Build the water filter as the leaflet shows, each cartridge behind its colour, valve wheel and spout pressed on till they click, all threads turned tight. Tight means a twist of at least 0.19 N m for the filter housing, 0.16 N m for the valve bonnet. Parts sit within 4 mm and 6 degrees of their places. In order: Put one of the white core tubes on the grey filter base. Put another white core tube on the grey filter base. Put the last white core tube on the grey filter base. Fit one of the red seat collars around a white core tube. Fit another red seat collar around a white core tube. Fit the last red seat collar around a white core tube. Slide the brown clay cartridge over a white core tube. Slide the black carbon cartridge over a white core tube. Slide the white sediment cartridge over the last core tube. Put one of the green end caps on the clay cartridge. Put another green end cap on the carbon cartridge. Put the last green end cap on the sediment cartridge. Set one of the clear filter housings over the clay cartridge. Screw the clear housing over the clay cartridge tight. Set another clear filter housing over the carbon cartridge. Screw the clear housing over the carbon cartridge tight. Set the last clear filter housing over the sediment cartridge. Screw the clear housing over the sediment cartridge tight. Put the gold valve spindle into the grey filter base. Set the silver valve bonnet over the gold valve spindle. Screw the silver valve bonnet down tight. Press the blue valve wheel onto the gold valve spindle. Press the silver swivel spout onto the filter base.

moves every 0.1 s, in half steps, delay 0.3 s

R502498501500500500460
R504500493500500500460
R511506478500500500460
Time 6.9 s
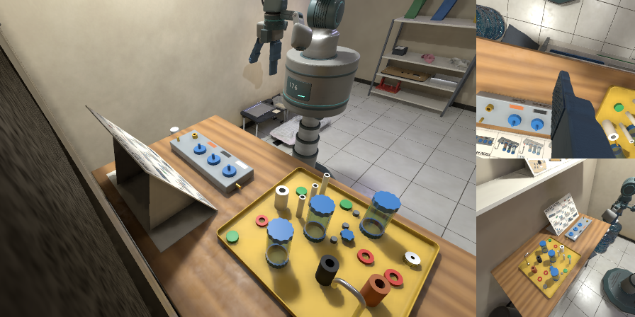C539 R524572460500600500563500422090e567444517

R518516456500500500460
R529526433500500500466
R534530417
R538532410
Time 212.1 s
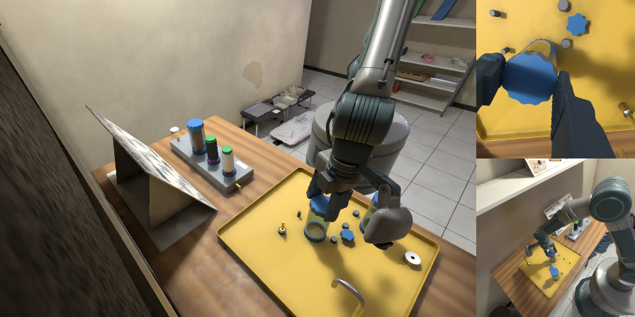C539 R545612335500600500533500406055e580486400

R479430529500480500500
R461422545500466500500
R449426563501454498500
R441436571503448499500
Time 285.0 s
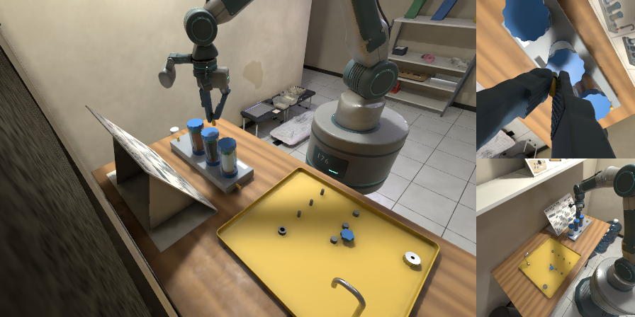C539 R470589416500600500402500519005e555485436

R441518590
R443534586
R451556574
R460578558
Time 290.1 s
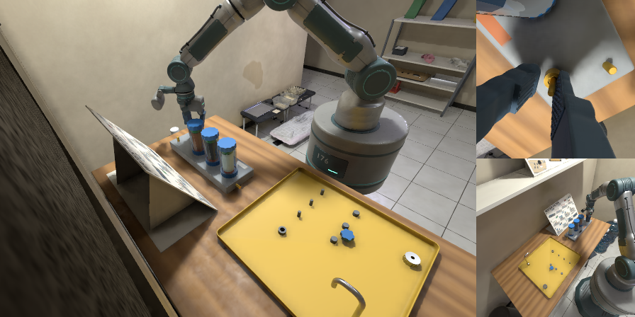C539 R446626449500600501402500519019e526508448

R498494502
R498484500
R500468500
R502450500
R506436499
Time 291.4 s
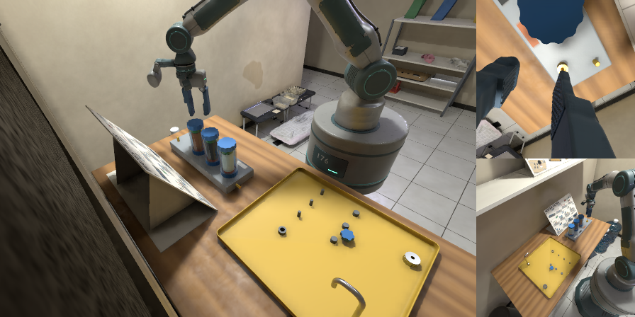C539 R455598441499600501401499512041e544491444

R589498422498482500500
R589502421498482500500
R590504420498482500500
R588506421498482500500
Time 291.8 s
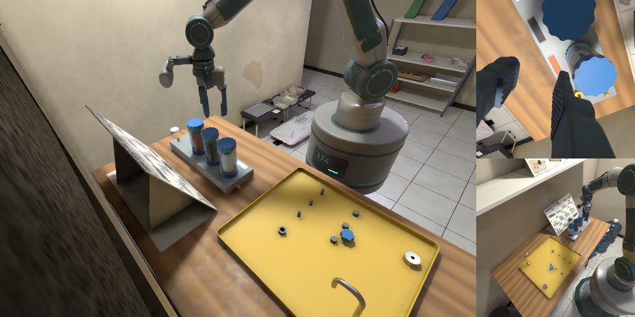C539 R473595425498600501400498499041e558482438

R587508421498484500500
R588510422498482498500
R588512422498482498500
R587512422498482500500
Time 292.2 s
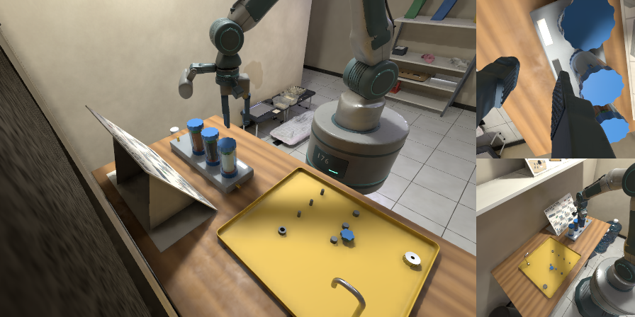C539 R491596409497600500401497486041e569478434

R588514423498482500500
R587516423496482499500
R587518421496484499500
R586518420496484499500
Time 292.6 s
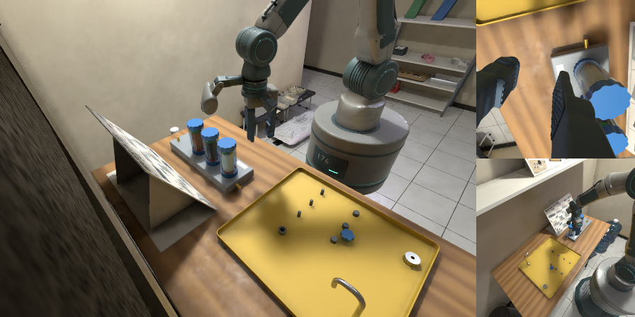C539 R509599392497600499404496474041e577476430

R586518422498482499500
R585518423496482499500
R587518422496482498500
R587518421496482498500
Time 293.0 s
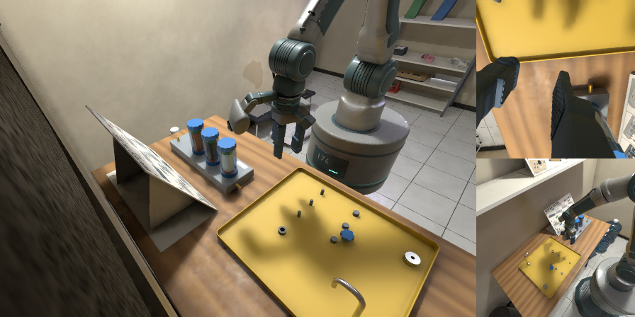C539 R526603376496600498407496462041e582475425

R586518422496482500500
R586518421496482500500
R586518423497484498500
R586518422497484498500
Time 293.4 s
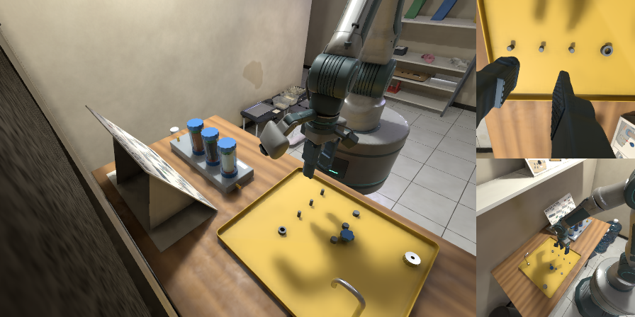C539 R544607360496600497413495450041e586476418

R585518422497482498500
R585518421497482498500
R586522422498482499500
R584526424498484499500
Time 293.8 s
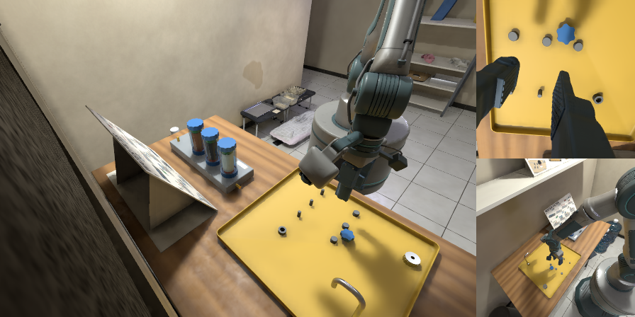C539 R562611344496600495420494440041e590479408

R582534426496484499500
R578544430496484499500
R565554441497486497500
R549560455497490497500
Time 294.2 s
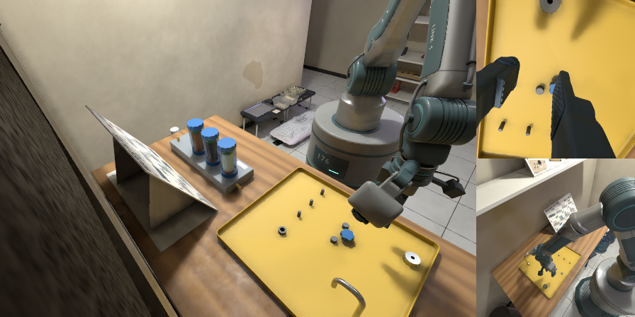C539 R579616328497600495428494431041e596485396

R526550475
R512536489497498500500
R503518497
hold
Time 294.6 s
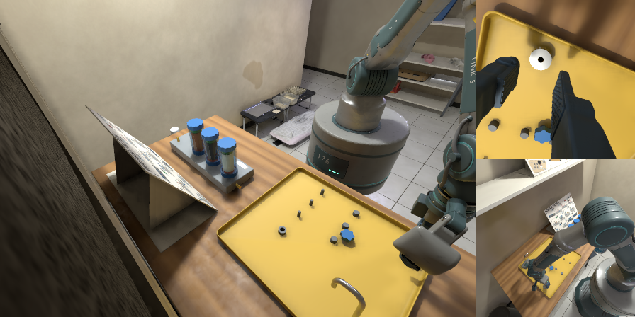C539 R592628317498600493435494425041e599493384

R500498503499500499500
hold
hold
hold
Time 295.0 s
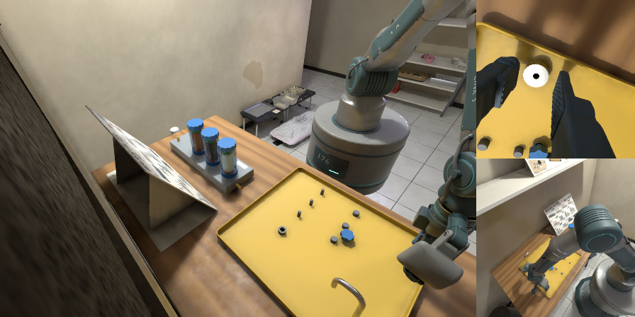C539 R592631316498600493435493424041e599494383

hold
R500498503
R498498504
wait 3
R501512507
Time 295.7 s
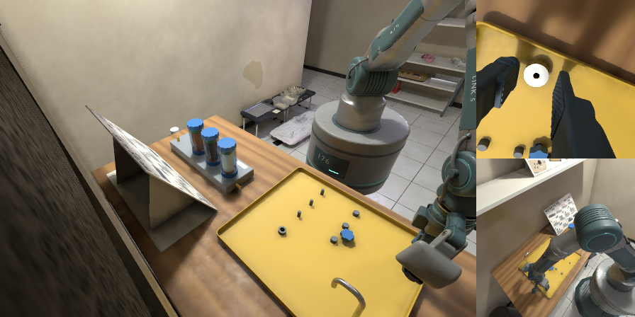C539 R592632316498600493435493424041e599494383

R505528512
R505534512
R504526507
R501512504
R500502503
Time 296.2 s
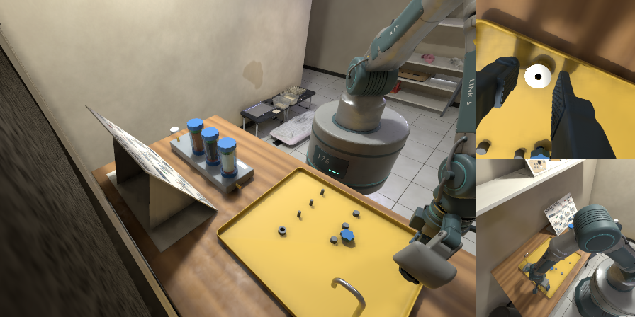C539 R593636317498600493435493424041e599496380

hold
hold
R501498501500500500460
hold
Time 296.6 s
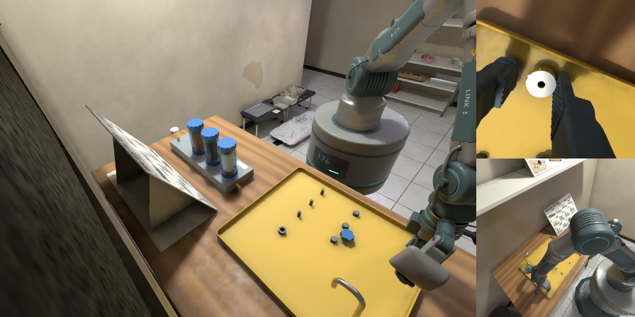C539 R593638318498600492435493424041e599497379

hold
hold
R498486504
R497470505
R485448516500498500500
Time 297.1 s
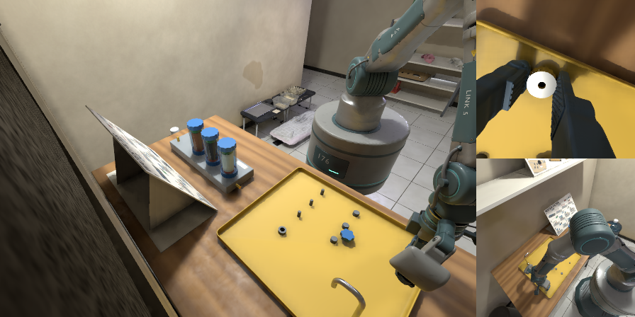C539 R593639318498600493435493424029e599497379

R467432532500496500500
R447428549500494500500
R432436562500492500500
R425448569501490502500
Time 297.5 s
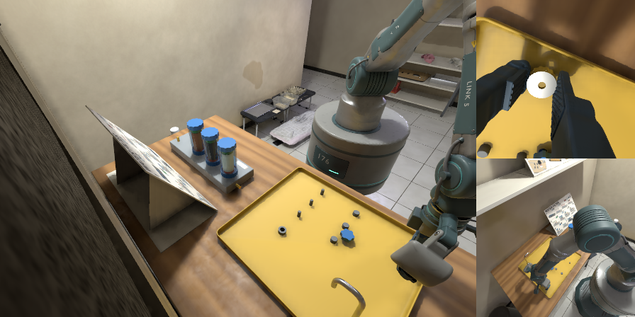C539 R591632320498600492436493424029e598491386

R420458573501490502500
R420464576501490502500
R418468577501490502500
R416470575503492500500
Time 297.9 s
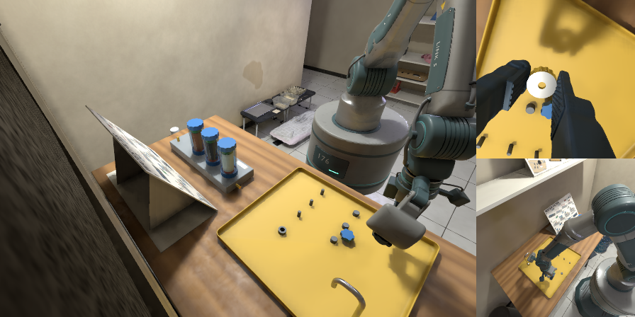C539 R577619332499600492440493420029e592483401

R416470576503490500500
R416472576501490502500
R416472576501490502500
R416474578501490502500
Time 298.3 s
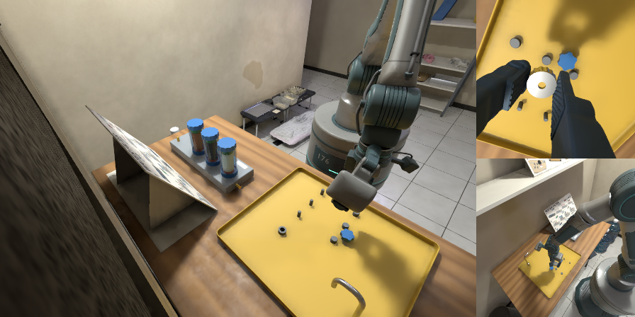C539 R559613347500600492446493416029e587478413

R415476576501490502500
R415476576501490502500
R416478576503490501500
R416478576503490501500
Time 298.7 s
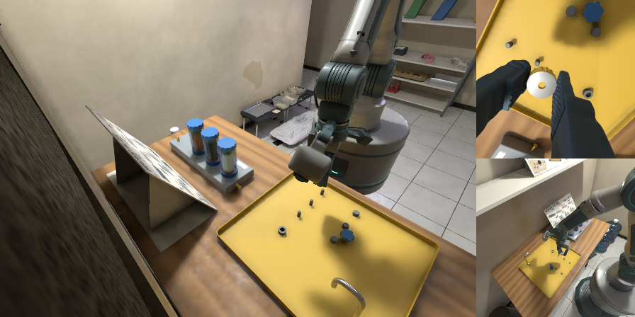C539 R542608363500600491453492412029e584476422

R415478576504490503500
R414480576502490504500
R414482576501490502500
R413482577503490501500
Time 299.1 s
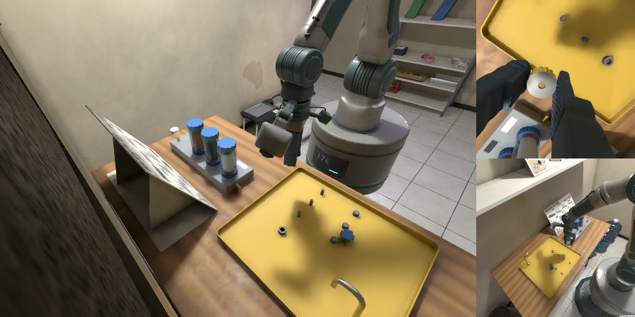C539 R524603378501600491459493409029e579476428

R415482576503490501500
R416482576503490501500
R415482576503490501500
R414484576503490501500
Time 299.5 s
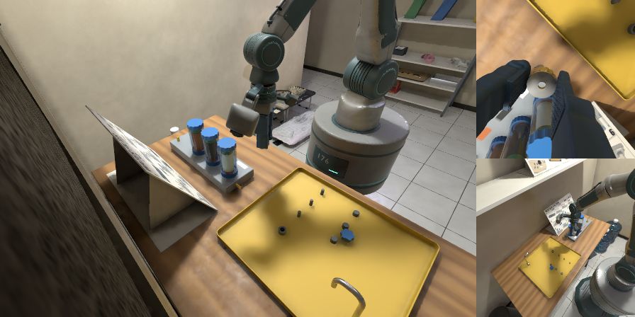C539 R507600394502600492466493406029e573477433

R414486577501490502500
R415486576501490502500
R416486576502490501500
R417488576502490501500
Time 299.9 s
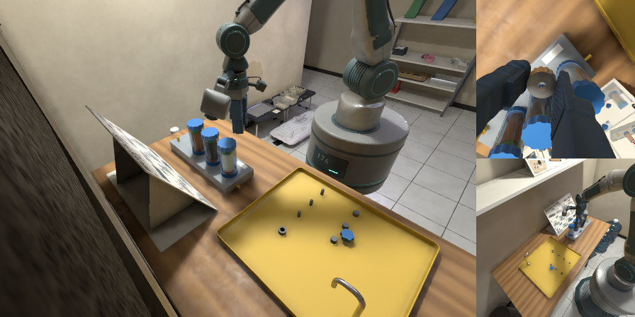C539 R489597409502600492473493404029e563480437

R415490574500490502500
R416498574500490502500
R417508574502490502500
R423530569502490500500
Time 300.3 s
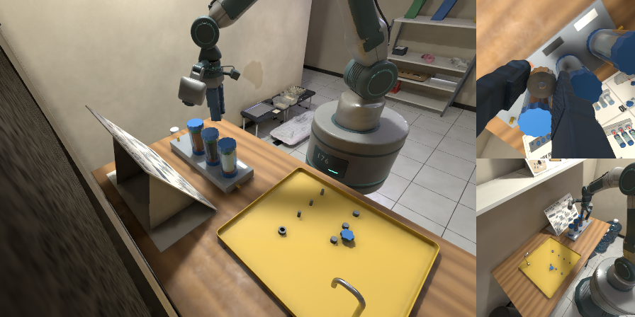C539 R471594425502600492480493402029e552486442

R431552562500492500500
R447570548500494502500
R468576531
R485568512
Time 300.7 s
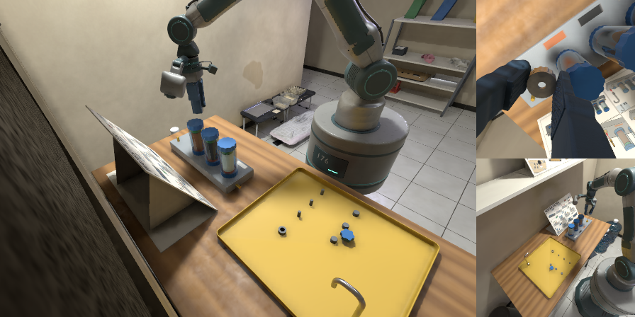C539 R454598440504600492487493401029e537496447

R497550504
R502528500
hold
hold
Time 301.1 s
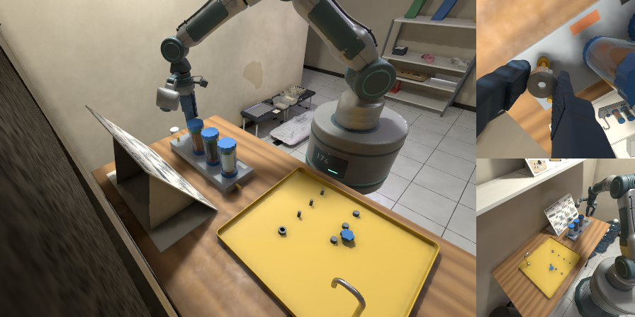C539 R447614446503600492489493401029e529504449

R502496500500498500500
hold
hold
R502498500
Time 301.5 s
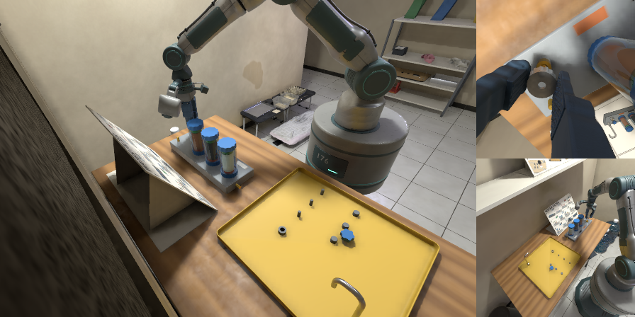C539 R447616446503600493489493401029e529505449

R504502498
R504506498
R504508498
R502508500
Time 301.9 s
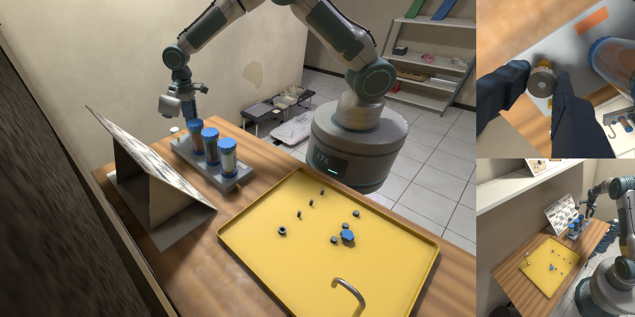C539 R447616446503600493490493401029e528505449

R502508500
R502510500
R504510500
R504508500
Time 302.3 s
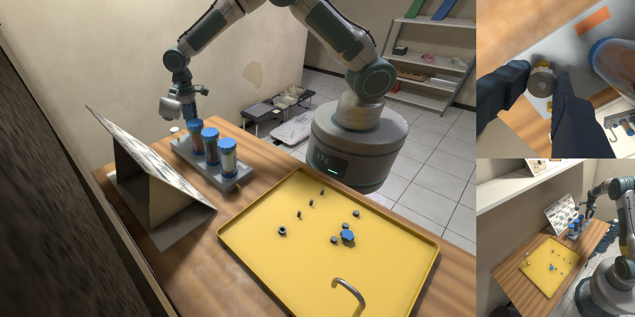C539 R447619446503600493490493401029e528506449

R504508500
R502508500
R502508500
R502508500
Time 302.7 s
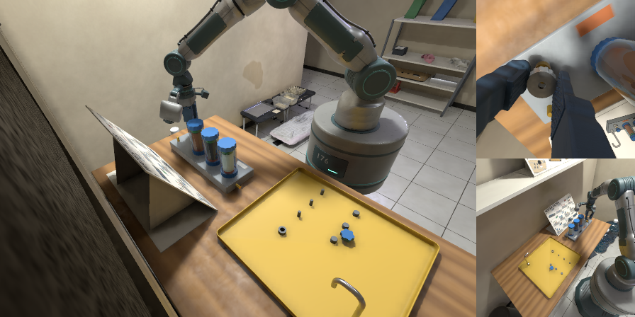C539 R447621446503600493490493401029e527507449

R504508500
R504508500
R502508500
R502508500
